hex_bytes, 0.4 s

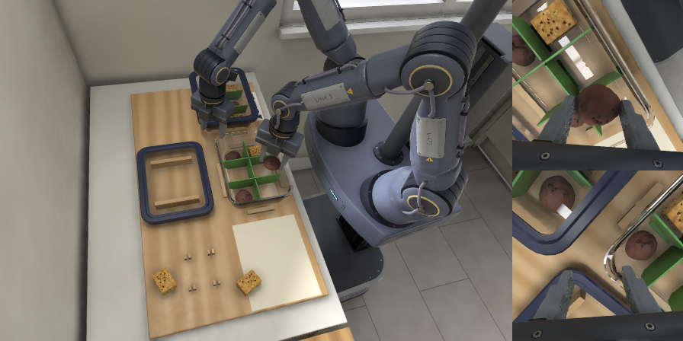R -52 766 678, 1 100 0, 89 -1 -46, 52. L 119 753 565, -4 100 -2, 91 3 -41, 48. Base. Camera 877, 8 81 57, 100 -10 0

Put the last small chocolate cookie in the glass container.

6F454487781480144186E8EA70E8FC80D7E987993C800800800
